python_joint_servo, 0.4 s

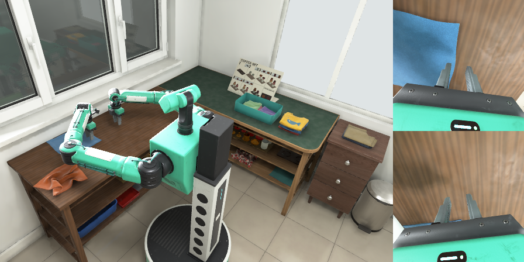R joints 82 26 -73 79 -102 100 -33, 692 -136 854, 4 0 -100, -99 10 -4, 33. L joints 91 19 -89 71 89 -90 -44, 712 82 852, 4 0 -100, -100 9 -4, 31. Torso joints 482. Base. Camera -551 927 1963, 40 -69 -60, -84 -54 5
right.servo_j([1.429, 0.446, -1.277, 1.377, -1.779, 1.747, -0.579])
right.gripper.move(0.033)
left.servo_j([1.595, 0.331, -1.551, 1.232, 1.555, -1.575, -0.760])
left.gripper.move(0.031)
torso.move(0.482)
base.move(0.000, 0.000, 0.000)

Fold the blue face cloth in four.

right.servo_j([1.428, 0.451, -1.276, 1.381, -1.778, 1.747, -0.579])
left.servo_j([1.596, 0.329, -1.551, 1.234, 1.555, -1.577, -0.757])
base.move(0.027, 0.099, 0.001)
